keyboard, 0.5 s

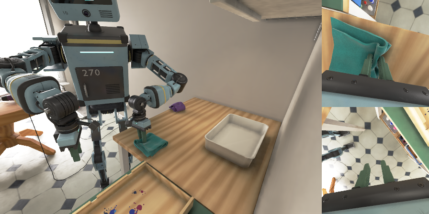R -300 393 426, -2 100 9, 30 9 -95, 28. L -85 489 649, 11 99 -10, -73 15 66, 17. Base. Camera 510, 1 41 91, 100 -2 0

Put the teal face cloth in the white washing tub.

L> x16
